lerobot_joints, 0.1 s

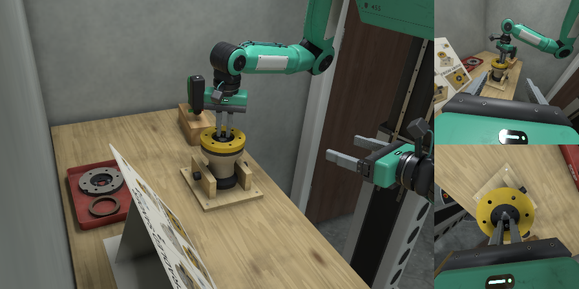R joints -20 13 5 123 14 -102 138, 321 -327 171, 1 0 -100, 70 -71 0, 14. L joints -18 25 -22 118 93 -61 97, 301 28 292, -1 -99 -17, -100 0 0, 85. Torso joints 930. Base. Camera 954 381 710, -56 -65 -52, -77 63 4
{"right_j1.pos": -20.3, "right_j2.pos": 12.9, "right_j3.pos": 4.9, "right_j4.pos": 122.7, "right_j5.pos": 14.0, "right_j6.pos": -102.2, "right_j7.pos": 138.1, "right_grip.pos": 13, "left_j1.pos": -17.6, "left_j2.pos": 25.2, "left_j3.pos": -21.9, "left_j4.pos": 118.3, "left_j5.pos": 93.3, "left_j6.pos": -61.1, "left_j7.pos": 97.4, "left_grip.pos": 77, "t1.pos": 930.2, "forward.pos": 0.0, "left.pos": 0.0, "turn_left.pos": 0.0}

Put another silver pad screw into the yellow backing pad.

{"right_j1.pos": -18.7, "right_j2.pos": 13.6, "right_j3.pos": 5.6, "right_j4.pos": 124.4, "right_j5.pos": 15.2, "right_j6.pos": -105.6, "right_j7.pos": 137.4, "right_grip.pos": 13, "left_j1.pos": -17.6, "left_j2.pos": 25.2, "left_j3.pos": -21.9, "left_j4.pos": 118.3, "left_j5.pos": 93.3, "left_j6.pos": -61.1, "left_j7.pos": 97.4, "left_grip.pos": 77, "t1.pos": 930.2, "forward.pos": 0.0, "left.pos": 0.0, "turn_left.pos": 0.0}
